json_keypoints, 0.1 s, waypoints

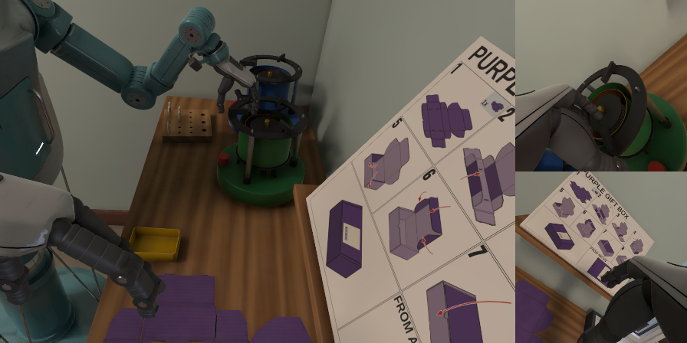R 523 -408 446, 29 0 -96, 96 0 29, 96, tips 15 -12 123, 21 106 124, 4 106 125. L 554 267 237, -1 0 -100, -98 -19 0, 46, tips 15 -5 125, 16 -88 126, 6 -44 74. Base. Camera 654 -555 710, -3 78 -63, 99 12 10
{"right": {"points": [488.1, -408.0, 560.3, 468.0, -407.8, 428.5, 578.9, -407.7, 462.7], "thumb": [15.0, -12.0, 123.1], "index": [21.2, 105.6, 124.3], "middle": [4.1, 106.3, 125.3]}, "left": {"points": [555.0, 266.7, 356.8, 522.0, 260.6, 237.0, 586.8, 273.3, 236.7], "thumb": [15.4, -5.0, 124.8], "index": [15.7, -88.4, 125.8], "middle": [6.3, -43.5, 74.1]}, "base": [0.0, 0.0, 0.000]}

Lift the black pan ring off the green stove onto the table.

{"right": {"points": [488.2, -407.7, 560.3, 467.4, -407.6, 428.6, 578.4, -407.4, 462.1]}, "left": {"points": [555.2, 267.0, 355.2, 524.5, 261.3, 235.3, 584.5, 273.0, 235.0], "thumb": [15.4, -8.0, 124.8], "index": [15.7, -84.4, 125.8], "middle": [6.3, -43.7, 74.9]}, "base": [0.1, -0.1, 0.000]}
